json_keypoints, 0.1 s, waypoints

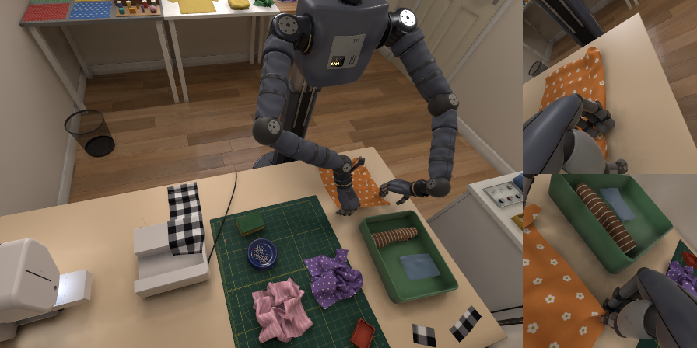R 511 -42 773, -7 0 -100, 96 28 -7, 0, tips 15 46 124, 21 53 126, 4 49 125, -12 47 122, -28 49 110. L 517 187 775, 10 4 -99, 94 32 10, 45, tips 15 -17 124, 21 -77 125, 4 -77 125, -13 -77 122, -28 -79 109. Base. Camera 874 -573 1677, -54 23 -81, 28 96 8
{"right": {"points": [519.6, -42.3, 892.2, 501.7, -44.6, 773.2, 520.8, -39.0, 771.9], "thumb": [14.7, 45.8, 124.1], "index": [21.3, 53.0, 126.4], "middle": [4.4, 49.4, 125.1], "ring": [-12.4, 47.3, 122.0], "little": [-28.0, 48.9, 109.7]}, "left": {"points": [505.1, 183.2, 894.8, 547.5, 197.7, 778.8, 486.2, 177.1, 772.0], "thumb": [14.8, -16.7, 124.0], "index": [21.2, -76.9, 125.1], "middle": [4.1, -76.7, 125.1], "ring": [-12.7, -77.3, 121.7], "little": [-27.8, -79.5, 109.2]}, "base": [0.0, 0.0, 0.000]}

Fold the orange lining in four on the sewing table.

{"right": {"points": [519.9, -41.7, 891.9, 500.9, -44.8, 773.1, 520.6, -38.9, 771.5], "thumb": [18.0, 72.8, 110.0], "index": [19.3, 34.2, 118.2], "middle": [4.8, 42.1, 121.3], "ring": [-12.4, 47.2, 122.0], "little": [-27.9, 48.8, 109.7]}, "left": {"points": [504.9, 182.7, 897.0, 547.5, 197.6, 781.3, 486.5, 177.2, 774.2], "thumb": [15.4, -16.2, 123.7], "index": [21.1, -76.9, 125.1], "middle": [4.1, -76.6, 125.2], "ring": [-12.6, -77.4, 121.7], "little": [-27.8, -79.7, 109.2]}, "base": [-0.1, 0.0, 0.001]}
